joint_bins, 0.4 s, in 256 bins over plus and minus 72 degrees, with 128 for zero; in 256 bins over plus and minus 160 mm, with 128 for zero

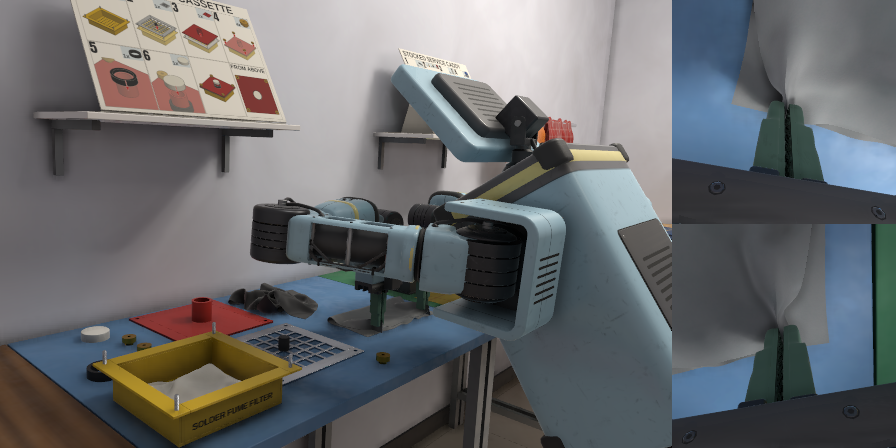R joints 126 35 -93 122 -89 88 -93, 413 -115 27, 0 -1 -100, 0 -100 1, 2. L joints 126 27 -94 119 91 -87 93, 409 67 27, -1 0 -100, 1 -100 0, 2. Torso joints 305. Base. Camera -293 997 410, 66 -74 -15, -74 -67 4

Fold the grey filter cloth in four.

127 127 127 128 126 127 129 0 127 127 127 128 126 129 129 0 128 128 128 128
